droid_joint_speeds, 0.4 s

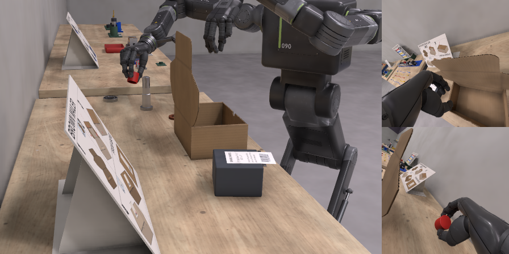R joints 14 97 -28 117 17 -14 86, 488 -400 166, 50 18 -85, 86 3 52, 28, tips 15 24 124, 24 67 125, 6 66 125, -10 43 56, -22 42 51. L joints 91 0 -60 85 47 -110 67, 498 -73 292, 0 0 -100, -100 0 0, 22, tips 15 -28 124, 24 -65 125, 6 -65 125, -10 -40 66, -22 -39 60. Torso joints 304. Base. Camera 1673 644 495, -79 -54 -31, -57 82 1

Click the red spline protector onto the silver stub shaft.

[1.17, 0.38, -1.34, 0.35, -1.37, -0.01, 1.41, 0.87, 0.000, 0.000, 0.000, 0.000, 0.000, 0.000, 0.000, 0.000, 0.000, 0.000, 0.000, 0.000, 0.000, 0.000, 0.000, 0.01, 0.00, 0.00, 0.00, 0.00, 0.00, 0.00, 0.77, 0.000, 0.000, 0.000, 0.000, 0.000, 0.000, 0.000, 0.000, 0.000, 0.000, 0.000, 0.000, 0.000, 0.000, 0.000, -0.003, 0.000, 0.000, 0.000]
